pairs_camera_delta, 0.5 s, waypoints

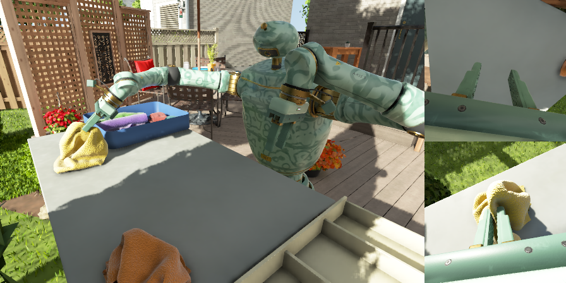R -448 -51 872, -67 74 -1, -42 -37 83, 8. L 164 9 635, -23 90 38, -70 12 -70, 45. Base. Camera 1232, 1 -92 -39

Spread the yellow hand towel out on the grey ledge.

R: position x=+51 y=-65 z=-41 rotation rx=-3.0 ry=-10.6 rz=+0.1 grip=-3 | L: position x=+0 y=+0 z=+0 | base forward=+0 left=+0 turn_left=+0.0
